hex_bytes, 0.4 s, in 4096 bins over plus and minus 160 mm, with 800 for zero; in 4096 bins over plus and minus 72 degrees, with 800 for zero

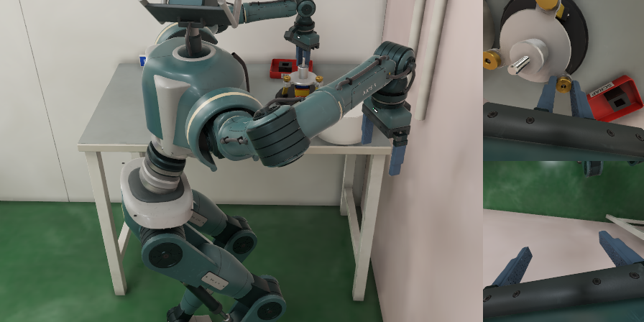R 275 662 970, 0 100 0, -29 0 96, 110. L 196 853 1806, 0 100 1, -57 -1 82, 23. Base. Camera 977, -1 57 82, 100 2 0

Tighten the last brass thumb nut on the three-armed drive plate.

8008008008008008000007FF7FB801800801D48DEE800800800
